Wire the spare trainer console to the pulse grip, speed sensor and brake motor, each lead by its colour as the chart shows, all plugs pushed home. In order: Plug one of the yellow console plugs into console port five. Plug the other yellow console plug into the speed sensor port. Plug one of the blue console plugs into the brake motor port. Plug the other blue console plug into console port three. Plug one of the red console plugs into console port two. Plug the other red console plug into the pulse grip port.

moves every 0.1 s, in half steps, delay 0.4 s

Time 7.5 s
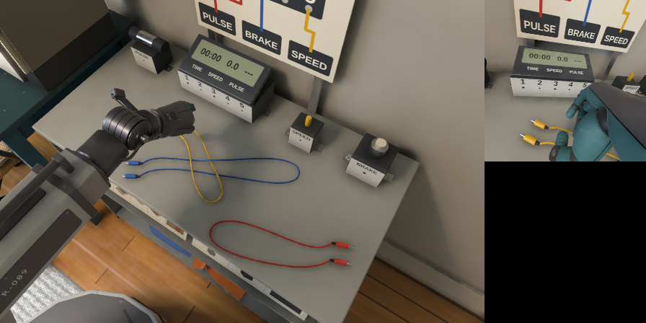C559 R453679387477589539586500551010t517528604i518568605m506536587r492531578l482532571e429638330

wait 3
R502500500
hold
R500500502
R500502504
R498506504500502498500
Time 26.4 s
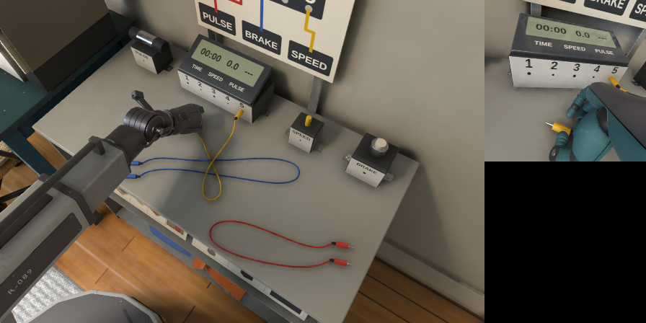C559 R454704405480590538589501546010t517528604i518568605m506536586r491531578l482532570e431658349

Rt500502500i500498500
R502504500t500505500i500495500
hold
Ri500495499
Rt500502500i501495499
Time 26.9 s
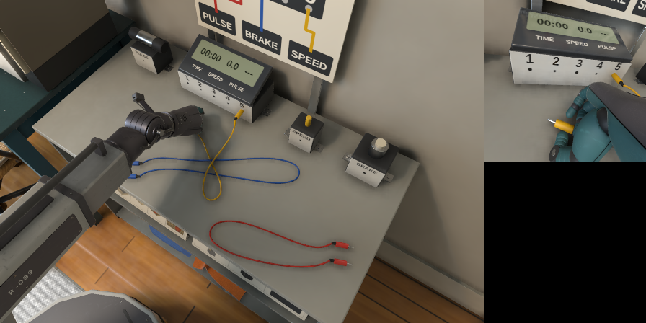C559 R454705405480590538589500546009t517528604i518568605m506536586r491531578l482532570e430659349

Ri501495499
R502504500t500502500i501495499
Rt500503500i500495499
R502506500t500500499i500499500
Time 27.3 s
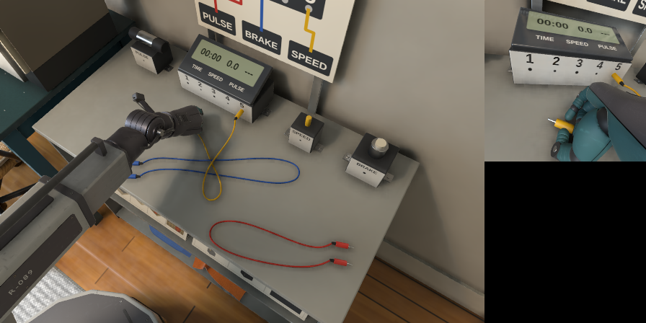C559 R454705405480590538589500546001t517533604i518561605m506536586r491531578l482532570e430659349

Rt500502498i500498498m500500499r500500498l501500499
R500508500t500505497i501495496m500498496r500499496l501499497
Rt500506497i501494496l502499496
R502508500t500505498m500498496r500499496l502499496
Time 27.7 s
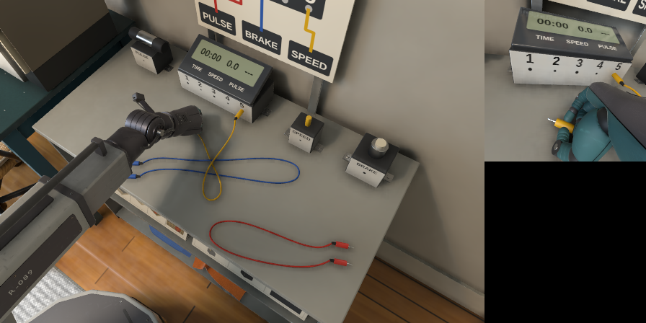C559 R454705405480590538589500546000t518534604i519557604m506536586r491531578l482532570e430659349

Rm500498496r500499496l502500496
Rm500499496r500499496l501500496
R502510500m500499496r500499496l501499496
Rm500499496r500499496l501499496
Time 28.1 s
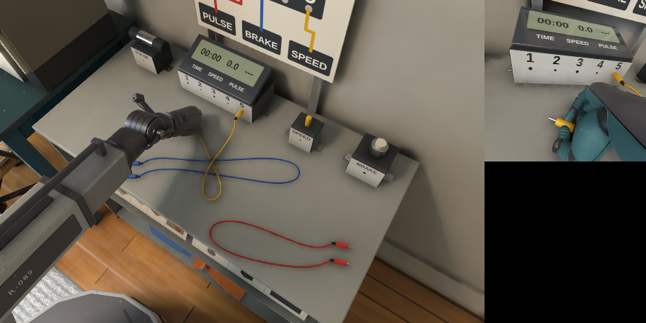C559 R454706405480590538589500546000t518536603i519557603m506534582r491530575l483531566e430659349

Rm500499496r500499496
Rm500499496r500499496
Rt499503498m500499496r500499496l500501499
hold
R502502500t499504497i502492495m500500497r500500497l500501499
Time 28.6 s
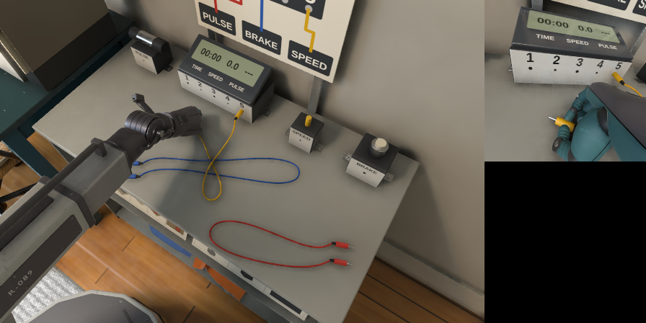C559 R454706405480590538589500546000t519537603i519558603m507532576r492529569l484530559e430659349

R502498500t499507496i502490494r500500497
R504492500502502498500m500501498
R508482495504502498500t500506497i502491496r500500497
R515474489504502498500t500503498i501494497
R530468482504508498500r500501498
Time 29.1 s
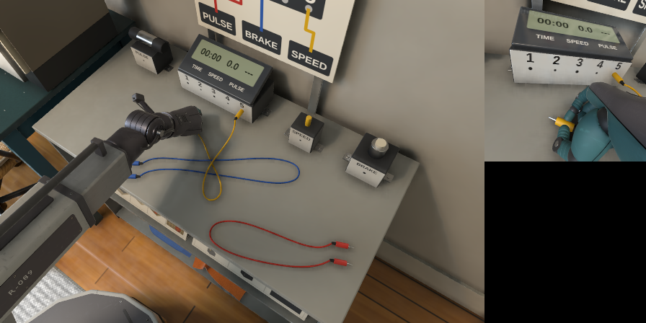C559 R454705405480590538589500546000t518537604i519558603m507532571r492528566l483531557e430659349

R542466473502516500500r500501498
R557472463500522502500
R568476455500528504500t500504497i501493496
R576482452500532504500
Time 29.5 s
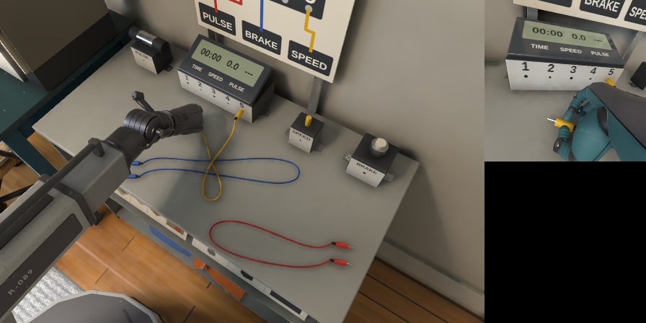C559 R458699403482589541590498543000t517536604i519557604m507532570r492528565l483531556e431655346

R580486450498534504500t500505496i501492496
R584490451496536504500t500506496i502491495
R584496451496538502500t500507495i502490494
R584500453498538502500t501509494i503489493
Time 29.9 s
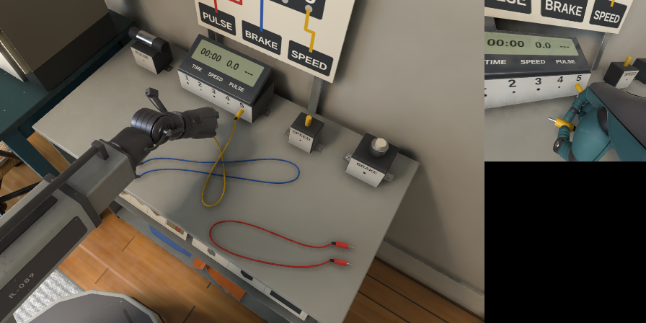C559 R472693394489589544597500524000t517536604i519557604m507532570r492529564l483531556e438650341

R584502453498538502500t501510493
R584506455496538500500
R584508457496538498500
R582510461496536498500
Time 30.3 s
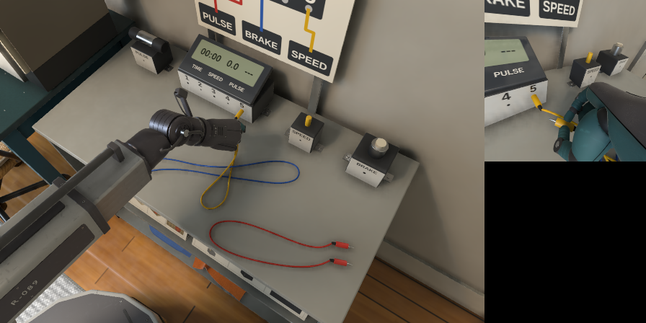C559 R490691384499589545600503497000t517537604i519557604m507532570r492529564l483531556e448647339

R579512466496536498500
R576516474498534498500
R570518482498530496500
R555518490496522496500
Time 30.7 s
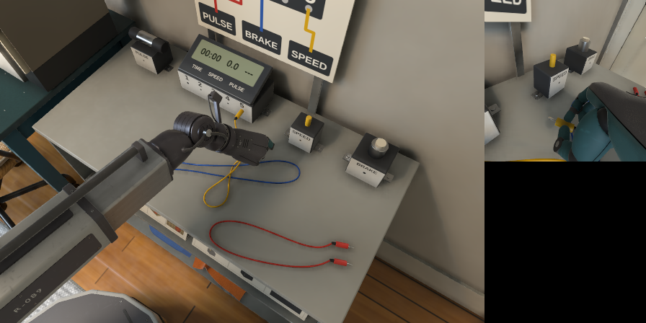C559 R509692374511590542595503469000t517537604i519557603m507532570r492529564l483531556e460648340

R540518499496514498500
R526516504498508500500t501508494i502490494
R516510505t500505496i501494496
R506506504t500503497i501495497
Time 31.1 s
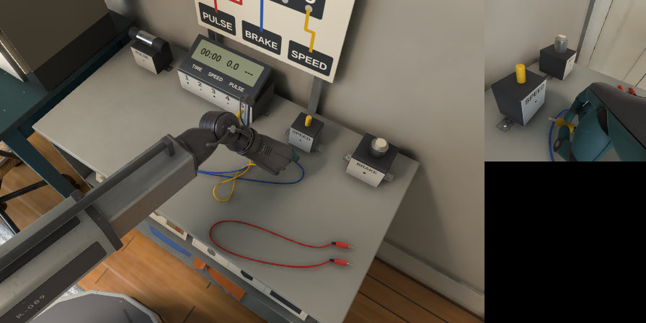C559 R524695370521590537586500450000t517537604i519557603m507532570r492529564l483531556e470651344

R502504502
Ri501494497
hold
hold
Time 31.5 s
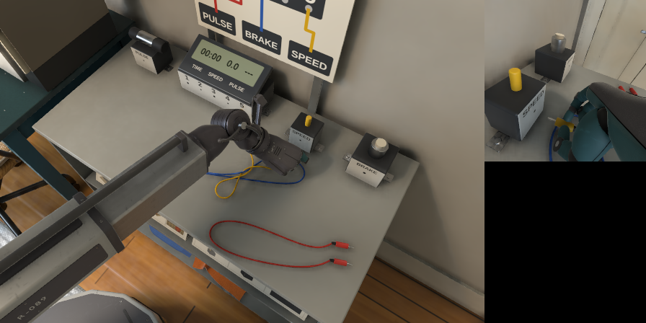C559 R527697371523591535585500447000t518537604i519557604m507532570r492529564l483531556e474652347

hold
hold
hold
hold
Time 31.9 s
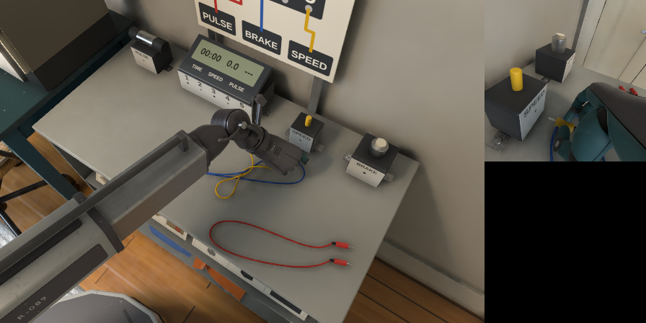C559 R527697371523591535585500447000t518537604i519557604m507532570r492529564l483531556e474652347

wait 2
R505502506500502500500
R511502515500504500500
R511502515500504500500
R509500513500504500500
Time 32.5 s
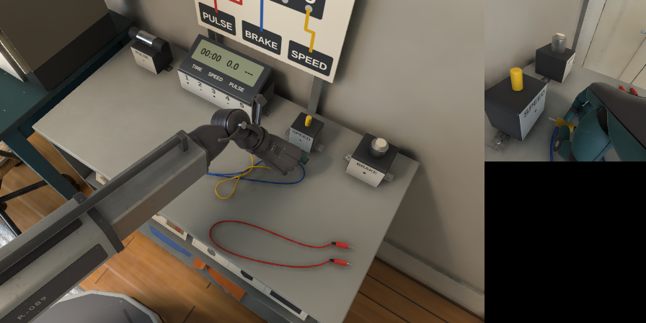C559 R527697371523591535585500447000t518537604i519558604m507532570r492529564l483531556e474652347

R509500511
R509502509
R507504507
R505504506
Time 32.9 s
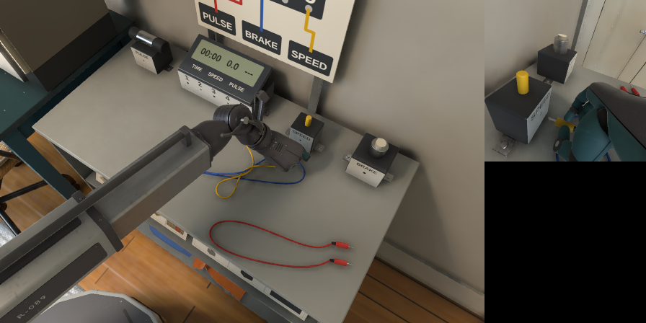C559 R529697373524591535583500444000t518537604i519558604m507532570r492529564l483531556e476652351

R506502504
R506502504
hold
Rt500504497i501493496
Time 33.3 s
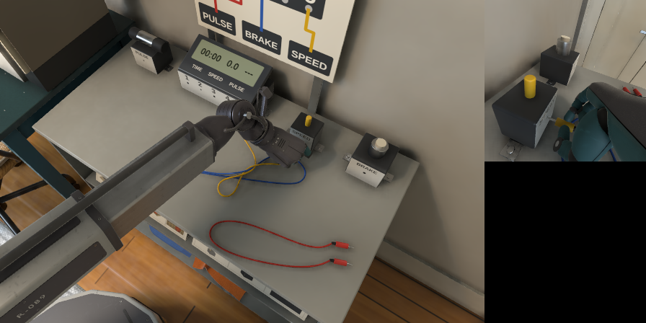C559 R530697376524591535583500444000t518537604i519558604m507532570r492529564l483531556e477652353

Rt500505496i502492495
Rt500506496i502491495
Rt501509494i503488493
R504504504t502516489i503483487m500500501l500500502
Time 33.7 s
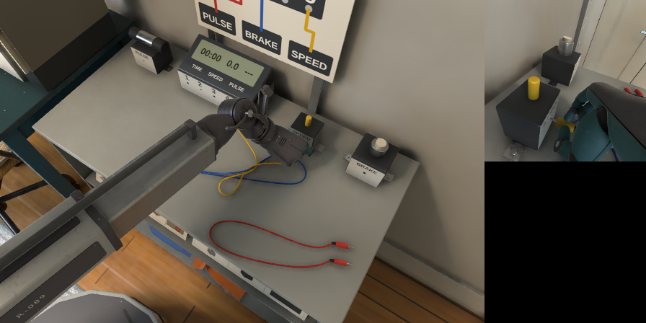C559 R531697376524591535583500444000t517537604i519558604m507532570r492529564l483531556e477652354

R505504508t503518487i505482486l500500501
R507504511t503520485i504482485
R509502511t503521484i504481485m500500499
R509502511
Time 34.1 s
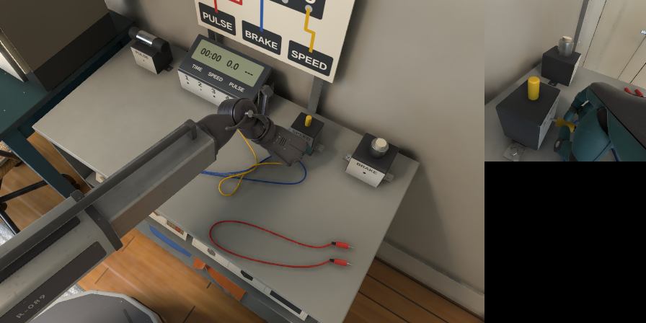C559 R531697376524591535583500444000t517537604i519557604m507532570r492529564l483531556e478652354

R509504513i504481485
R509504517
R509506517
R509506513
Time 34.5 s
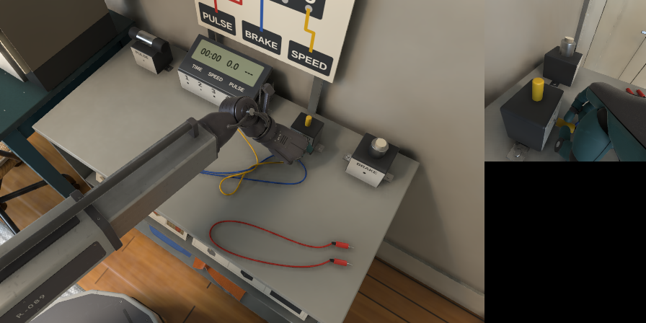C559 R532696378524591535583500444000t516537604i520556603m507532570r492529564l483531557e479652355

hold
hold
R502506502
R499506494
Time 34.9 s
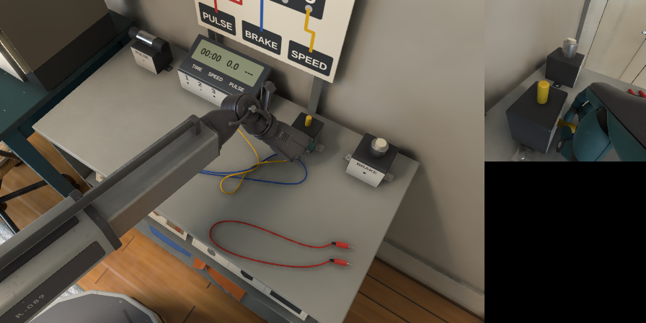C559 R533696379524591535583500444000t514538604i519556603m507532570r492529564l483531557e479652357

hold
R500504496
hold
hold
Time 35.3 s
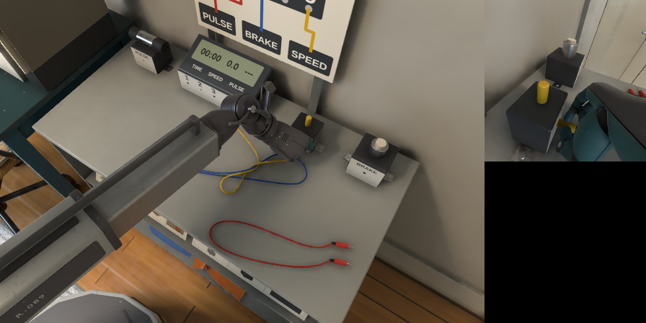C559 R532696379524591535583500444000t516537605i520556603m507532570r492529564l483531557e479652356

Rt502511493i502489493r500500499
Rt500501500i500501500r499500500
Rt500499500r499500500
Rr500500499
Rt500499499i500501500r500500499
Rt500499499
Rt499495500i499505501m500500501r500500501l500500501
Rt499491499i498510502m500501508r500500503l500500502
Rt501490501i498510502m500501511r500502509l500500508
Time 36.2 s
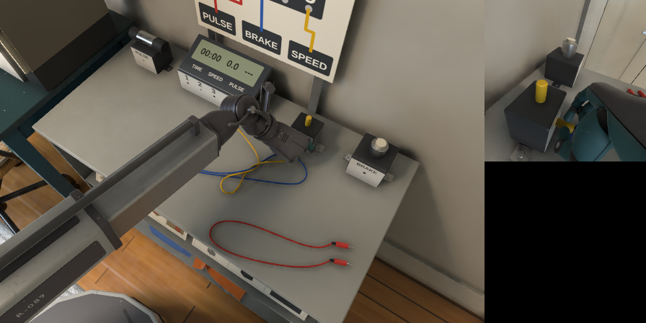C559 R532696378524591535583500444000t516535605i520558604m507532570r492529565l483531557e479652356

Rt502496499i499505500m500502511l500500508
Rt502500500i500501500m500503508r499501506l500501508
Rt501502499m500503506r499501505l500502507
Rm500501503
Rm499501502l500501502
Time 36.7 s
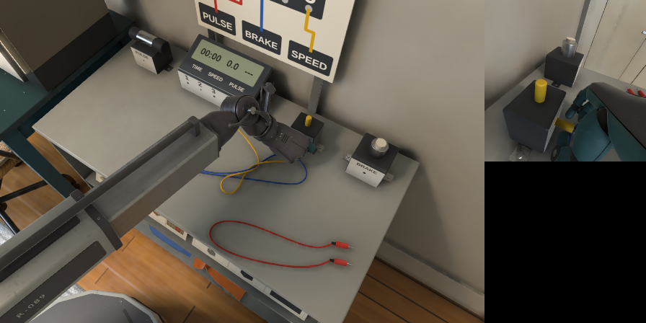C559 R532697378524591535583500444010t516526605i518568606m507533579r492530571l482531562e479652355

R500500498l500500502
R498496496
R493490491502500500500m500500501
R487482487502500498500
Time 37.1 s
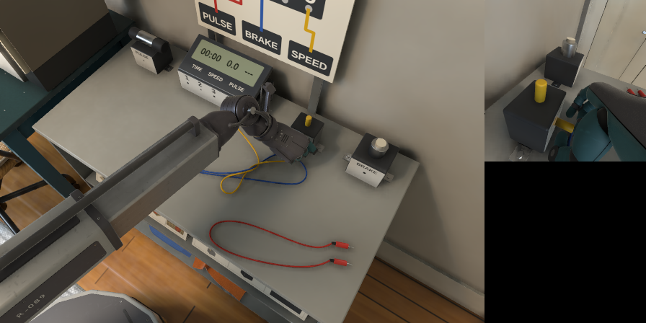C559 R532697378524591535583500444010t518527604i518568605m507536586r491531578l482532569e479652356

R479476482502498494500
R470476479503492488500
R464478479503486482500
R460480479504484478500
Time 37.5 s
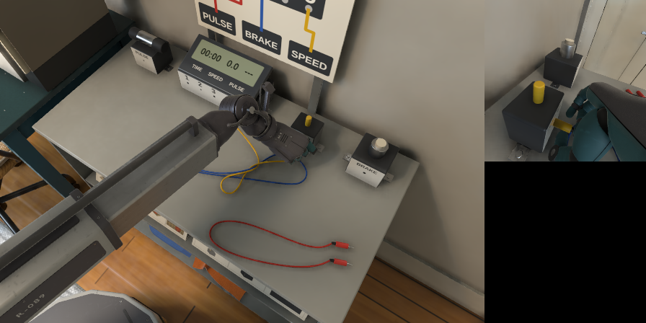C559 R531694377524590535583500444010t518527604i518568605m506536587r491531578l482532570e477650353

R456484478504480476500
R455490480504478476500
R455494480504478478500
R453494480502476478500
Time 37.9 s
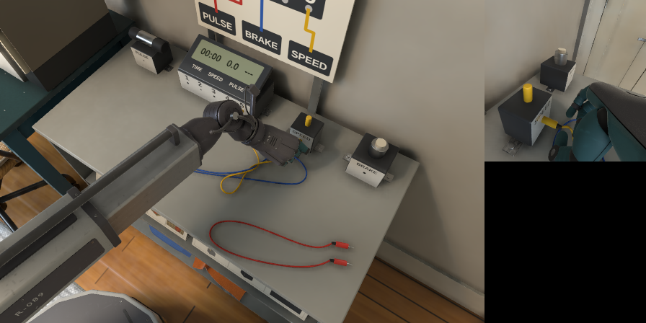C559 R524688373531587539586492450010t518527604i518568605m506536587r491531578l482532570e465649344

R453496480502476480500
R455498482501476482500
R455500484501474484500
R455502486499476486500
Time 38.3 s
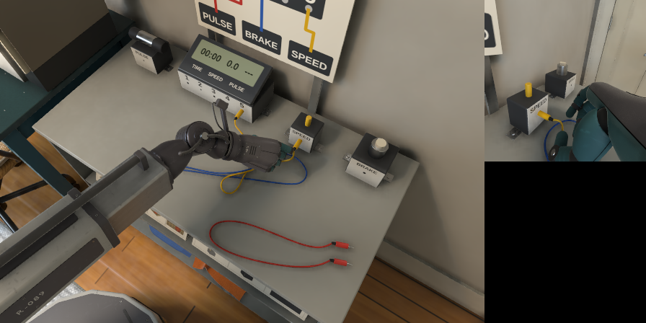C559 R514685369538580547591477465010t518527604i518568605m506536587r491531578l482532570e452653332

R459504487499480490500
R467508489500486494500
R477506492500492498500
R484506497500496500500
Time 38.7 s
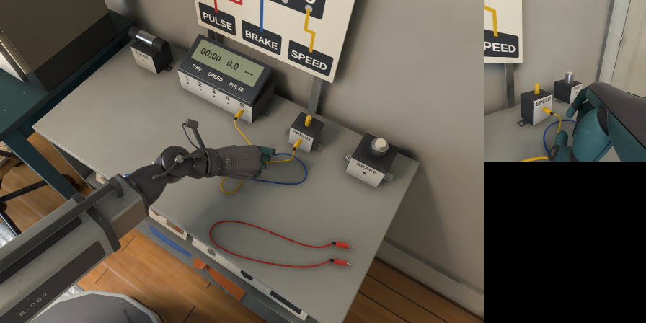C559 R504684366539574555592465482010t518527604i518568605m506536587r491531578l482532570e442656320

R492506499
hold
hold
hold
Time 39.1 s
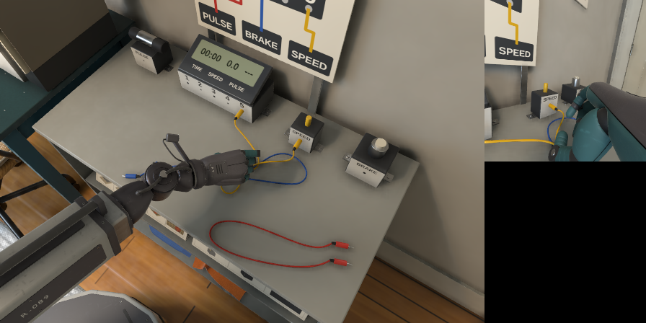C559 R496684364537573558591460491010t518527604i518568605m506536587r491531578l482532570e437658316

hold
R502502498
R502494498e502484498
R502480500e500470498
R502464500e500454500
R500454500e498446500
